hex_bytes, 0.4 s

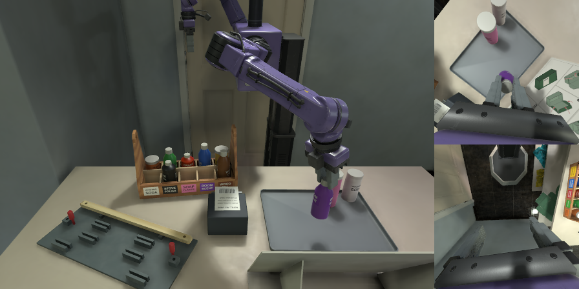R -130 219 1340, 0 100 0, 13 0 -99, 94. L 288 433 576, 26 96 14, 49 0 -87, 24. Base. Camera 640, 0 49 87, 100 1 0

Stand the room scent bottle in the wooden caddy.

8008008008008008000005524436D786F80263AFFF800800800
